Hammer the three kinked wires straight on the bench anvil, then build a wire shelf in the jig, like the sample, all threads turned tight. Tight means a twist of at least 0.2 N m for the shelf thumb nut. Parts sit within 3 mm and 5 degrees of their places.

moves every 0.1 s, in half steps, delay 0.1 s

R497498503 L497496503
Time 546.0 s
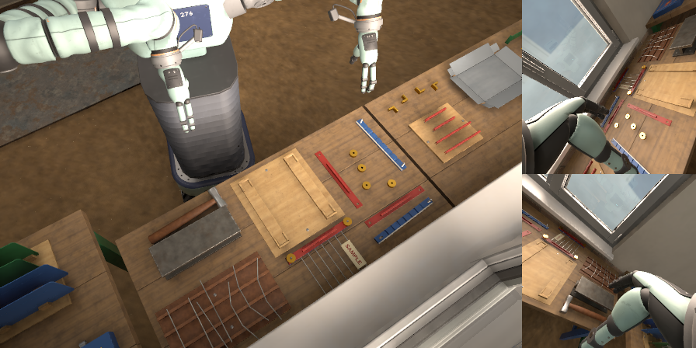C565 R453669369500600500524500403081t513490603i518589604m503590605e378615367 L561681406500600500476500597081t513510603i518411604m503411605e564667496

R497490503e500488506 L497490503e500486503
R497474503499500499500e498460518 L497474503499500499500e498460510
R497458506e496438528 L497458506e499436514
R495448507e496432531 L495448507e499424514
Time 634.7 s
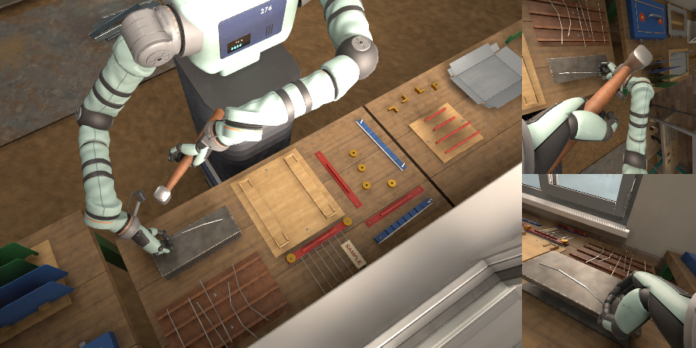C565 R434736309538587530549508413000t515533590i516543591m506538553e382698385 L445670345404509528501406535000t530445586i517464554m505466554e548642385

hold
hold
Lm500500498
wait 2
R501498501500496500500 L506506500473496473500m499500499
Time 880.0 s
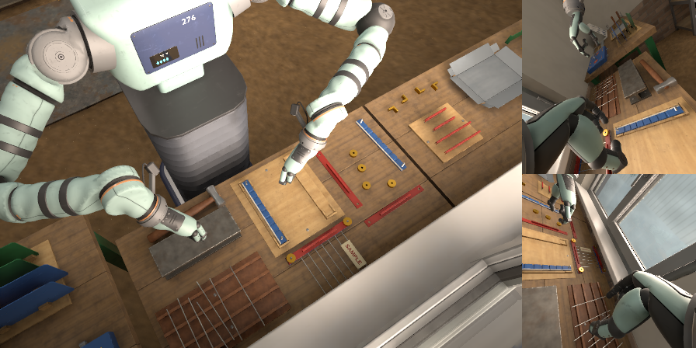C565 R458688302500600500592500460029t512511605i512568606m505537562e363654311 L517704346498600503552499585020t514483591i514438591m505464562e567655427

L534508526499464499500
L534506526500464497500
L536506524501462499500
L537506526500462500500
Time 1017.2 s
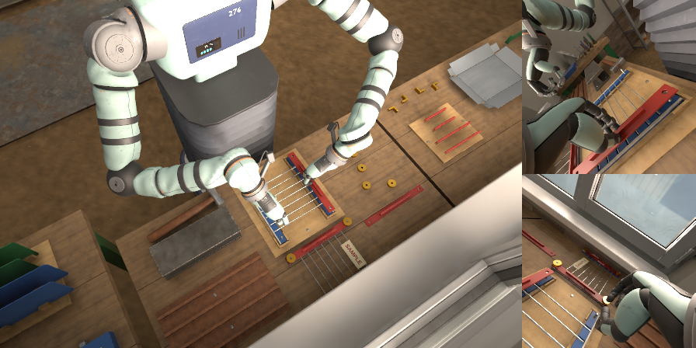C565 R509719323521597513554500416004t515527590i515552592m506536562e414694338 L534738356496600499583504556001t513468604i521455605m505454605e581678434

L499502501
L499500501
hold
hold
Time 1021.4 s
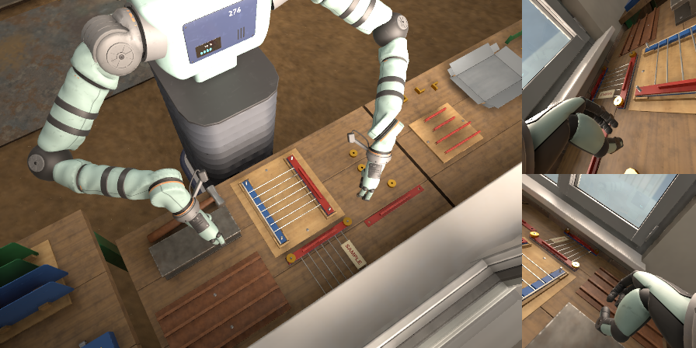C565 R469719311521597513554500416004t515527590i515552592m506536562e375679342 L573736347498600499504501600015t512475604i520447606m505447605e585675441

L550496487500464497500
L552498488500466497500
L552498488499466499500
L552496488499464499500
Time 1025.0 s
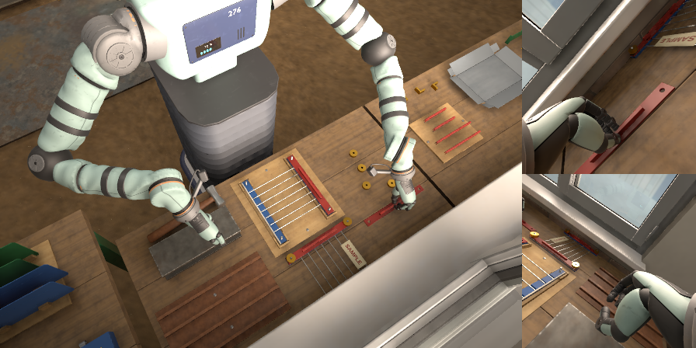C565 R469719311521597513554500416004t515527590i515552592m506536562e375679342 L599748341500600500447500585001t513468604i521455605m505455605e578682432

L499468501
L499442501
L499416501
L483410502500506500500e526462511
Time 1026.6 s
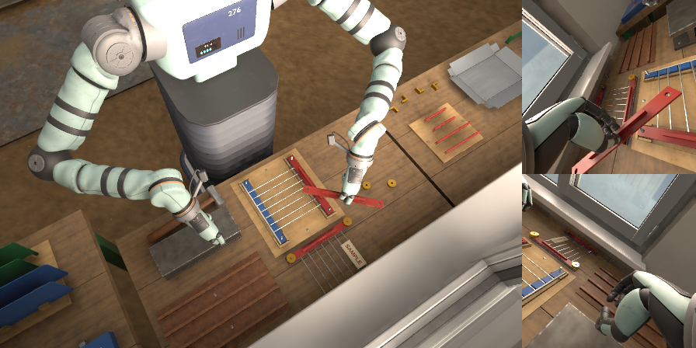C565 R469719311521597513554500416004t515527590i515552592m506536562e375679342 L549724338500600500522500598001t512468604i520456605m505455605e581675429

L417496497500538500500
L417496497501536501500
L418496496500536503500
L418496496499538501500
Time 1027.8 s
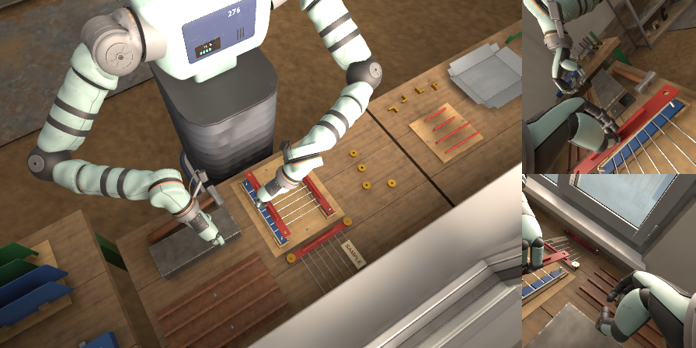C565 R469719310521597513554500416004t515527590i515552592m506536562e375679342 L499729335500600500585500553001t513468604i519456605m506454605e562679404

L494540503
L500528503
L500510503
hold
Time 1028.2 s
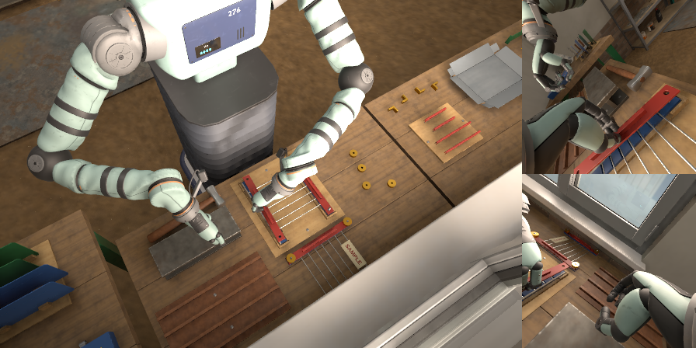C565 R469719311521597513554500416004t515527590i515552592m506536562e375679342 L498736335500600500585500552001t513468604i519456605m506454605e559682405

hold
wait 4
L503496503
hold
hold
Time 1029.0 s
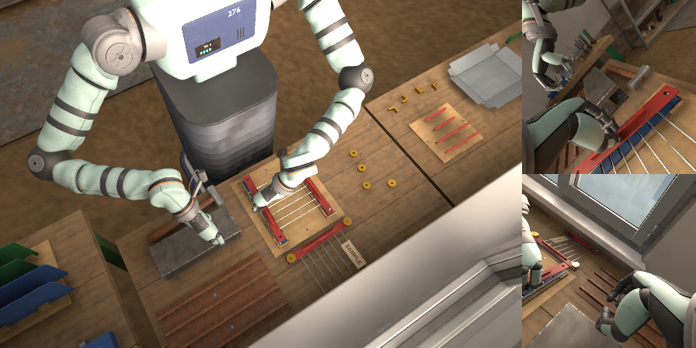C565 R469719311521597513554500416004t515527590i515552592m506536562e375679342 L498736335500600500585500552001t513468604i519456605m506454605e559682405

Lt502481492i498511496m498508496
hold
hold
L503498503498498504500
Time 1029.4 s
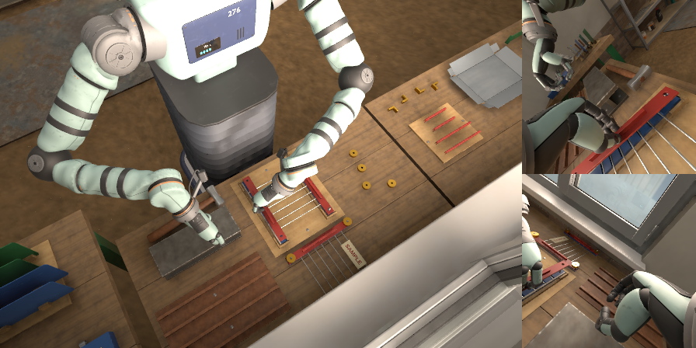C565 R469719311521597513554500416004t515527590i515552592m506536562e375679342 L498736335500600500585500552001t513468604i519455606m504454605e559682405

L503500503497494506500
L501500501497492506500
L500500503497492506500
L500498503498496504500
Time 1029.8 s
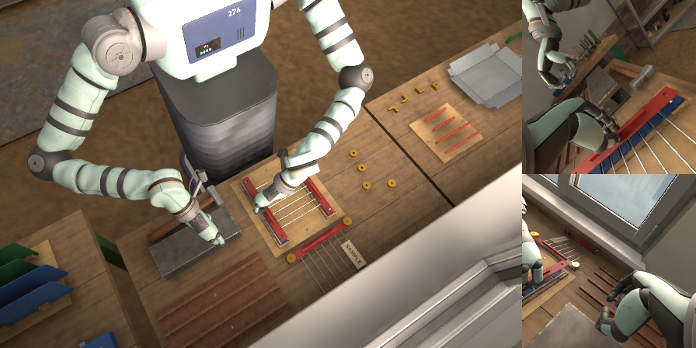C565 R469719311521597513554500416004t515527590i515552592m506536562e375679342 L498737335496600498582505557001t512468604i519455606m504454605e560684408

hold
hold
hold
hold
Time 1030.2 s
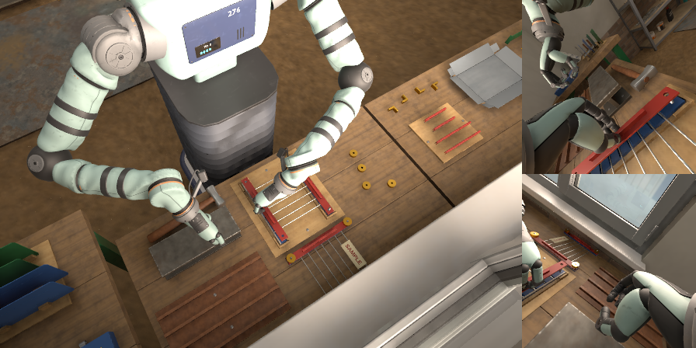C565 R469719310521597513554500416004t515527590i515552592m506536562e375679342 L498736335495600498582505557001t512468604i519455606m504454605e560685408

Lt501482492i498511495
hold
hold
hold
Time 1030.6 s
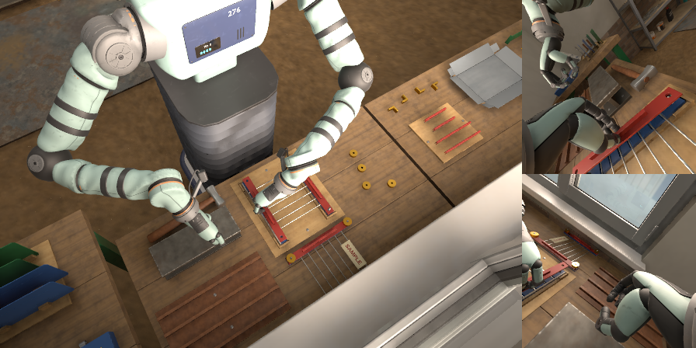C565 R469719311521597513554500416004t515527590i515552592m506536562e375679342 L498736335495600498582505557001t511469604i519456605m504454605e560685408

hold
hold
hold
hold
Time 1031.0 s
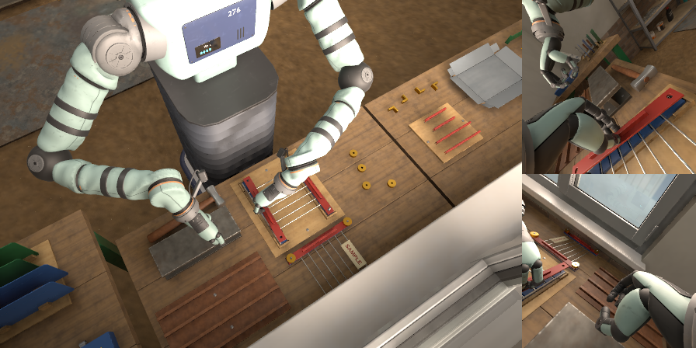C565 R469719311521597513554500416004t515527590i515552592m506536562e375679342 L498736335495600498582505557001t511469604i519456605m504454605e560685408

hold
hold
hold
hold
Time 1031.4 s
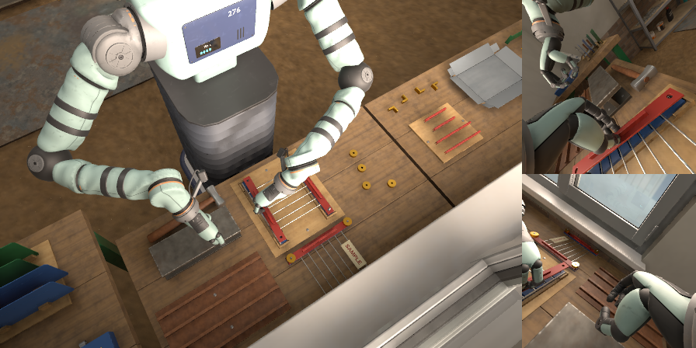C565 R469719311521597513554500416004t515527590i515552592m506536562e375679342 L498736335495600498582505557001t511469604i519456605m504454605e560685408

hold
hold
hold
L500498503500496503500
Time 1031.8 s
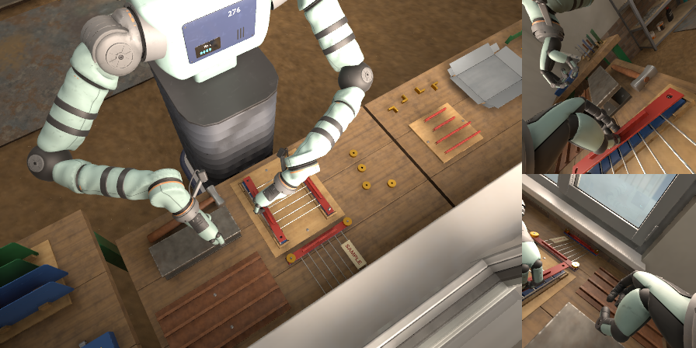C565 R469719311521597513554500416004t515527590i515552592m506536562e375679342 L498736335495600498582505557001t511469604i519456605m504454605e560685408

L500498503500494506500
L501498501501494507500
L501498501500494506500
L500496503
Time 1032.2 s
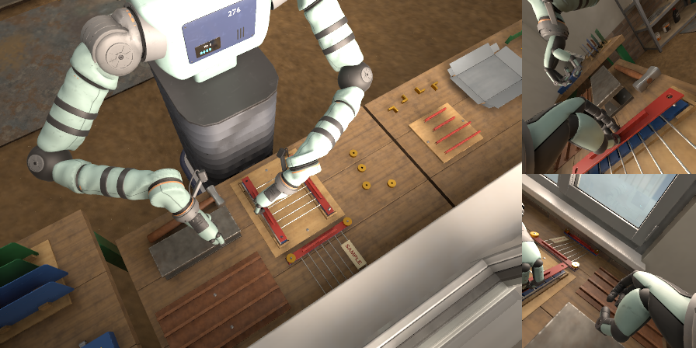C565 R469719311521597513554500416004t515527590i515552592m506536562e375679342 L498737335491600498579508560001t511469604i519456605m504454605e560686409

hold
hold
hold
hold
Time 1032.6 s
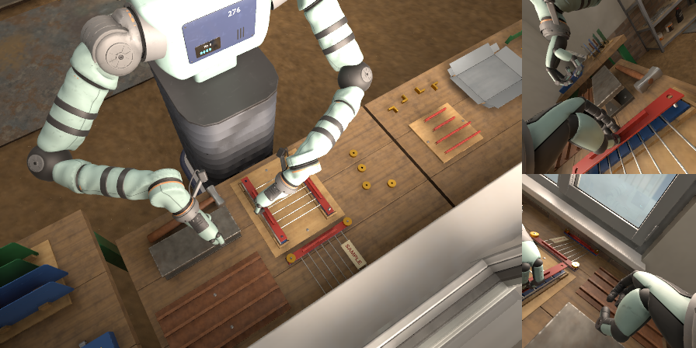C565 R469719311521597513554500416004t515527590i515552592m506536562e375679342 L498737335490600498579509561001t511469604i519456605m504454605e560686410

hold
hold
hold
hold
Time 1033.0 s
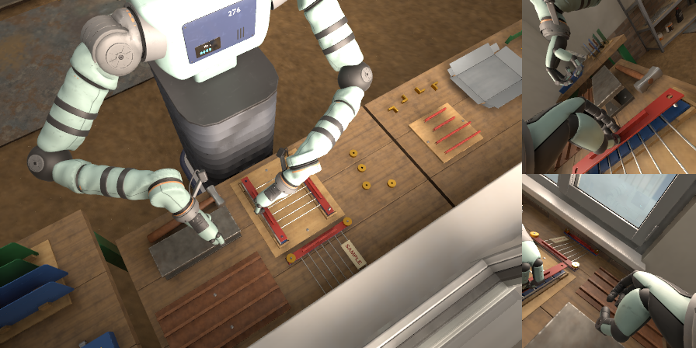C565 R469719311521597513554500416004t515527590i515552592m506536562e375679342 L498737335490600498579509561001t511469604i519456605m504454605e560686410

Li497511495m501507497
hold
hold
hold
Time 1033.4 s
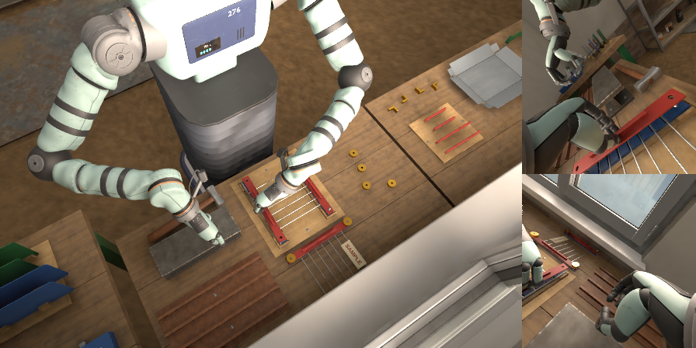C565 R469719311521597513554500416004t515527590i515552592m506536562e375679342 L498737335490600498579509561001t511468604i517456605m506454605e560686410

hold
Lt504482493m498508496
hold
hold
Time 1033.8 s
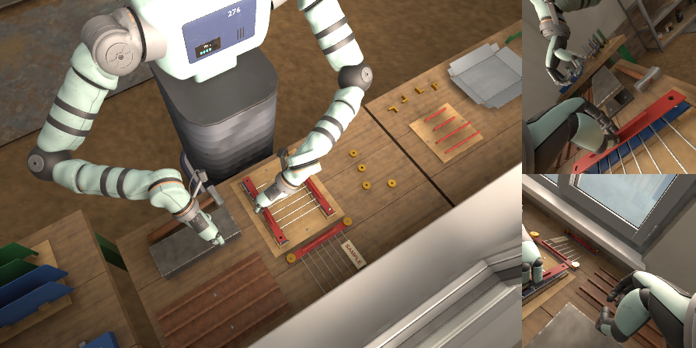C565 R469719311521597513554500416004t515527590i515552592m506536562e375679342 L498737335490600498579509561001t511469604i517456605m505454605e560686410

hold
hold
hold
hold
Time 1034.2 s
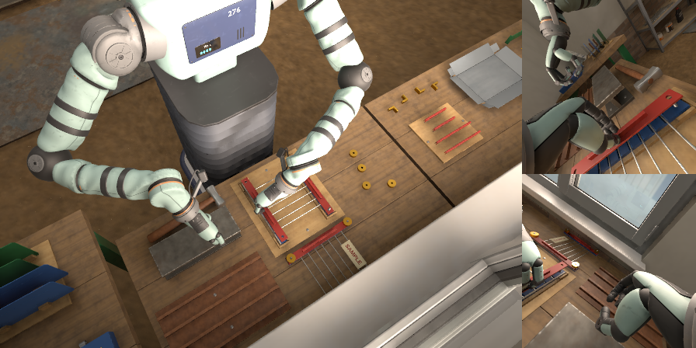C565 R469719311521597513554500416004t515527590i515552592m506536562e375679342 L498737335490600498579509561001t511469604i517456605m504455605e560686410

hold
hold
L501498504501502504500
L500500506501502507500
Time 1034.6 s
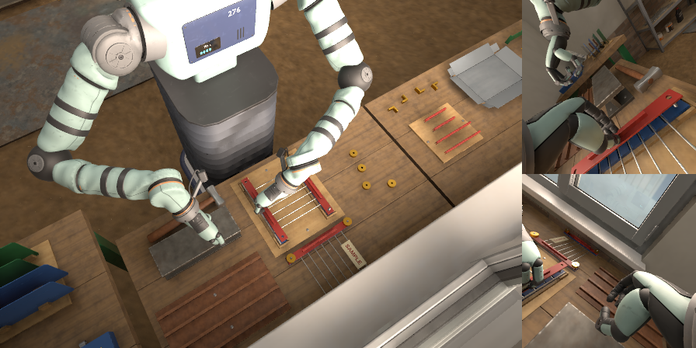C565 R469719311521597513554500416004t515527590i515552592m506536562e375679342 L498737335489599498579510560001t511469604i517456605m504455605e560686410

L500502503
L500504503
L500504503
L500504503
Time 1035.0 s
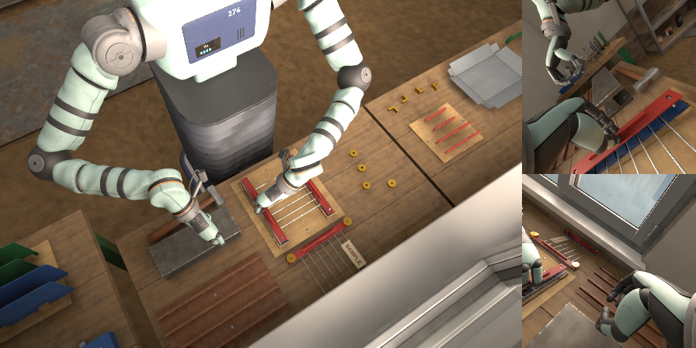C565 R469719311521597513554500416004t515527590i515552592m506536562e375679342 L498738335487599499579511560001t511469604i517456605m504455605e560687410

hold
L500498503
hold
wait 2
L500504503499500501500
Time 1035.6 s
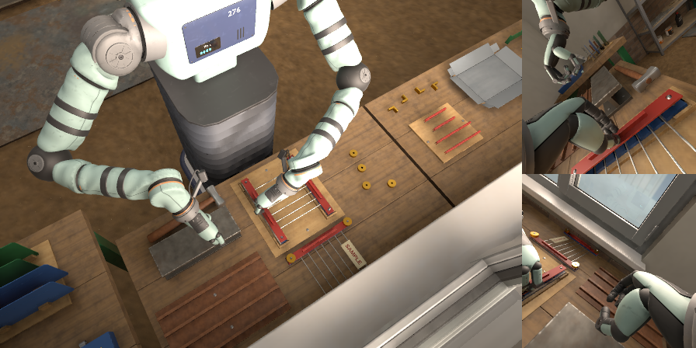C565 R469719311521597513554500416004t515527590i515552592m506536562e375679342 L498739335487599499579511560001t511469604i517456605m504455605e559687410

L500512503
L501514501
L501512501
L500506503
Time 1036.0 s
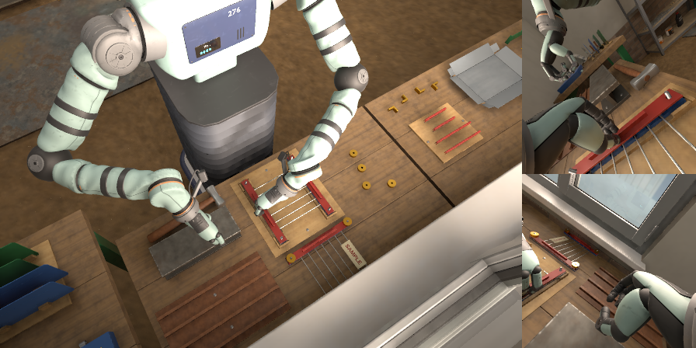C565 R469719311521597513554500416004t515527590i515552592m506536562e375679342 L498742335487599498579512560001t511469604i517456605m504455605e558689411

hold
hold
Lt503482493i500512494
hold
hold
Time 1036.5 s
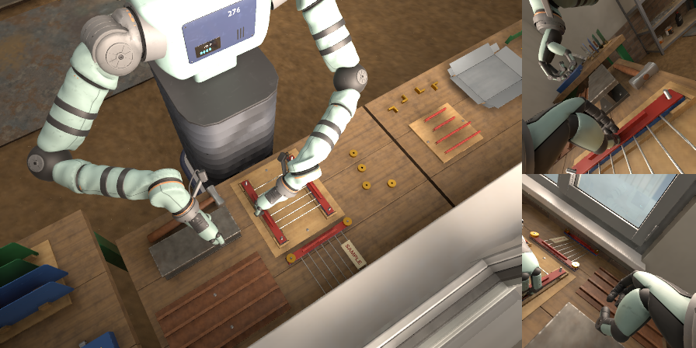C565 R469719311521597513554500416004t515527590i515552592m506536562e375679342 L498743335487599498579512560001t511469604i519457605m504455605e558689411

Lt501491497i499506498m500504498
Lt500499500i499500500m500500501
Lt500501500i499499500m500499500
Lt500501500i499498500m500498500
Lt500502500i500498500m500498500
Lt500503500i499497500m500497500
Lt501505500i500494500m500495500
Lt502505500i501494500
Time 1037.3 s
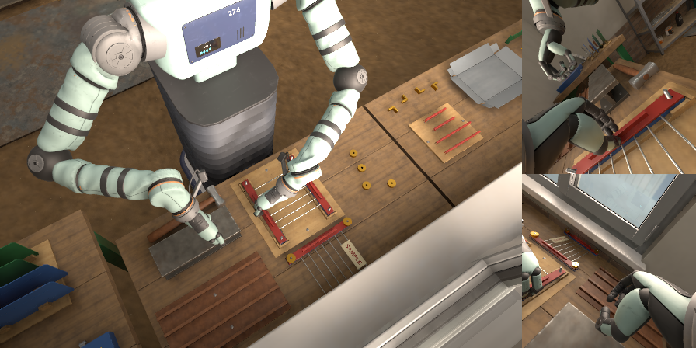C565 R469719311521597513554500416004t515527590i515552592m506536562e375679342 L498743335487599498579512560008t511472604i517452605m504451606e558689411

Lt502502500i502496500
Lt501500500i502498500m501499499
L500490503
L501478501m501499500
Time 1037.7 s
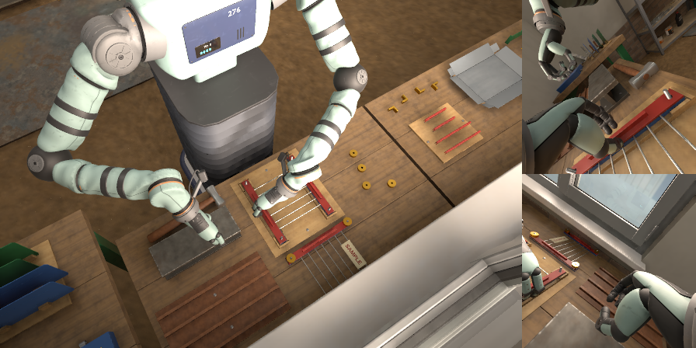C565 R469719311521597513554500416004t515527590i515552592m506536562e375679342 L498742335487599498579512560015t512475604i519447605m505448605e558689411

L503470503
L501468504500502500500
L500476503
hold
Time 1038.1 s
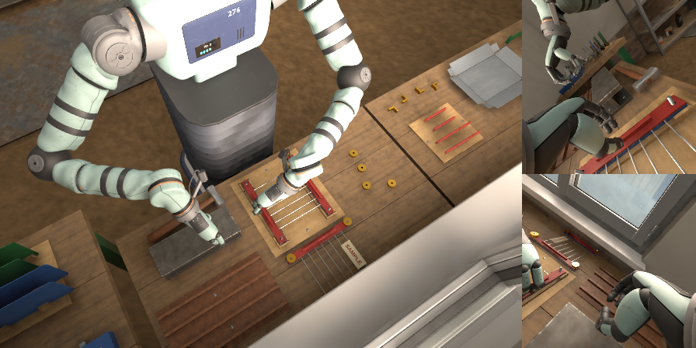C565 R469719311521597513554500416004t515527590i515552592m506536562e375679342 L498737335487599498579512560015t513475604i520447605m506447605e560686410

hold
hold
R500502503 L500502503
R500514503e502516496 L500514503e504516496
R500524503e500526492 L500524503e510526493
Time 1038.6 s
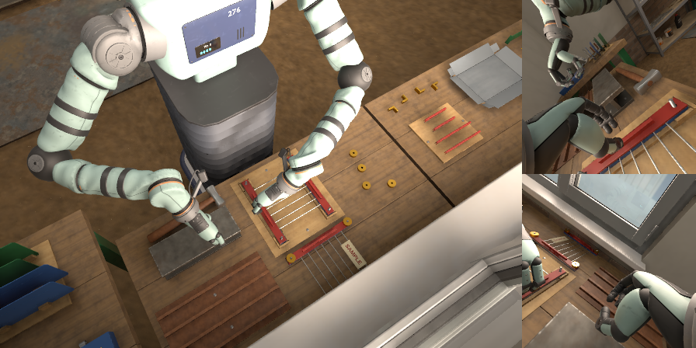C565 R469719311521597513554500416004t515527590i515552592m506536562e375679342 L498737335487599498579512560015t513475604i520447605m506447605e560687410

R501522501e500524492 L501520501e512524492
R503504500e500510494 Le509508495
hold
hold
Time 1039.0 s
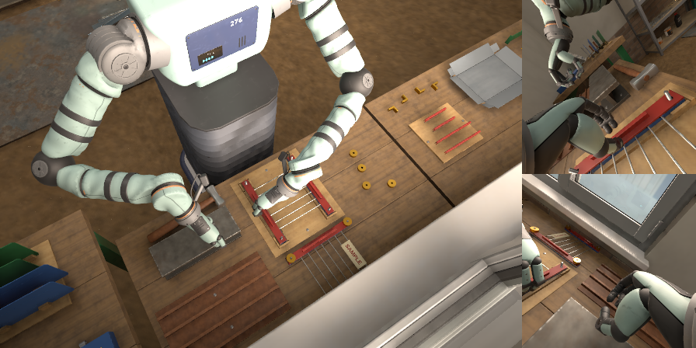C565 R469724310521597513554500416004t515527590i515552592m506536562e374684341 L498741335487599498579512560015t513475604i520447605m506447605e563691409

R498496504
hold
hold
Rt500497503i500503504m499500503
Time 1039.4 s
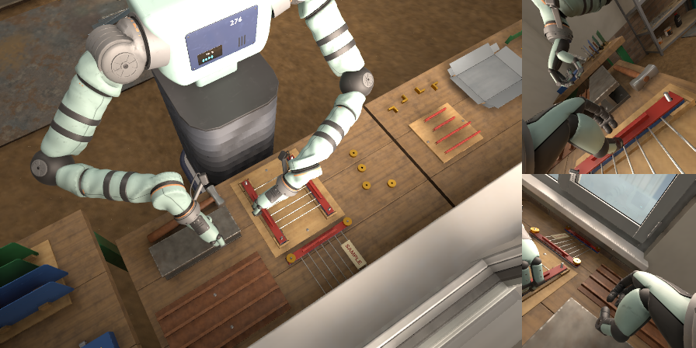C565 R469723311521597513554500416004t515527590i515552592m506536562e374683341 L498741335487599498579512560015t513475604i520447605m506447605e562691409

Rt500488510i498514511m499503516
Rt501478514i502526513m498520535
Rt500471510i505531507m499540538
Rt499476503m501547525
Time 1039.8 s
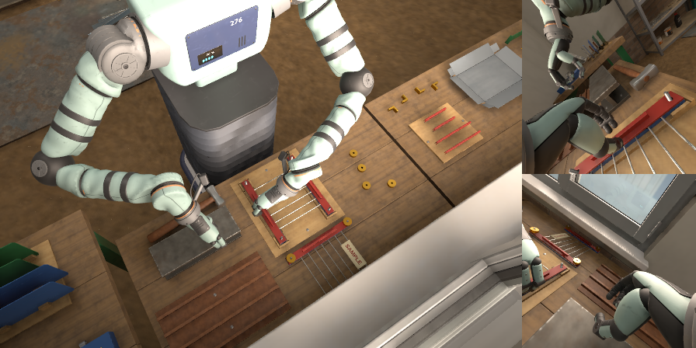C565 R469723311521597513554500416035t515511603i515573605m504545590e374683341 L498741335487599498579512560015t513475604i520447605m506447605e562691409

Rt498485499i504510499m502532508
Rt498491498i502503499m502518500
hold
Rm500504500
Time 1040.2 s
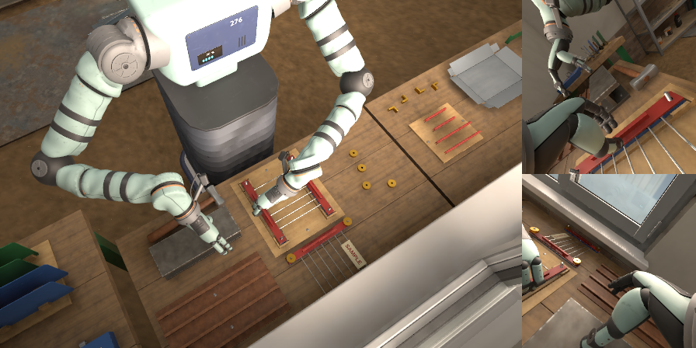C565 R469723310521597513554500416081t513491603i520587605m505587605e374683341 L498741335487599498579512560015t513475604i520447605m506447605e562691409

Rt500499500
hold
hold
L500476503
L500452503
